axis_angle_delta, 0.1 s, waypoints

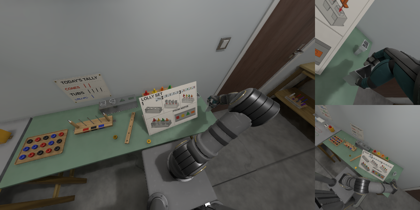R 370 -365 131, 0 0 -100, 99 -16 0, 37, tips 13 14 105, 18 62 105, 3 65 106. Base. Camera 11 139 757, 58 -15 -80, -26 -97 0

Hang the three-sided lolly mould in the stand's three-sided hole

position: 0.1 0.0 0.9; rotation: 0.11 0.14 -0.98 0.8; gripper: 3.6; thumb: 0.0 0.2 0.0; index: 0.0 0.1 0.0; middle: 0.0 -0.3 -0.1
base: 0.0 -0.1 0.0
